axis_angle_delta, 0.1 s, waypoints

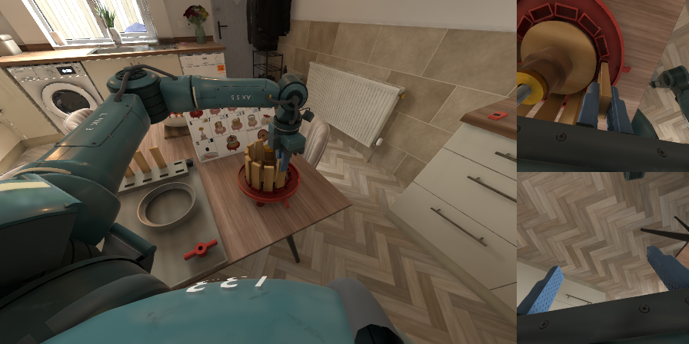R 327 -352 342, 0 0 -100, 0 100 0, 110. L 490 143 165, 0 0 -100, -62 -78 0, 11. Base. Head 26 43. Camera 104 36 505, 66 32 -68, 43 -90 0

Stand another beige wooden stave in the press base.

right position: 0.0 0.0 0.1
left position: 0.0 0.0 -0.6; rotation: 0.50 -0.15 -0.85 0.3; gripper: 0.0
base: 0.0 0.0 0.0
head: -0.1 -0.1
